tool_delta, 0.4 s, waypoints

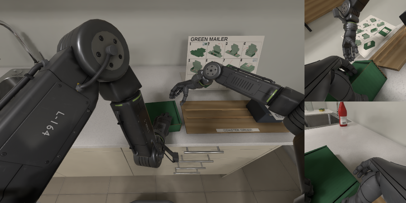R 115 442 411, -35 82 -44, -56 19 81, 56, tips 12 5 105, 18 73 105, 3 74 105, -11 75 103, -23 76 91. L 66 482 290, 23 86 45, -26 50 -83, 52, tips 13 -8 104, 17 -71 105, 4 -75 105, -10 -71 102, -23 -72 92. Base. Head 0 48. Camera 1448, 0 74 67, 100 0 0

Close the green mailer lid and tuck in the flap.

R447403434441476510473t501514499i500488500m500489500r500489500l500489500 L493491480495500503492t500496500i500503500m500506500r500503500l500501499 B500500500
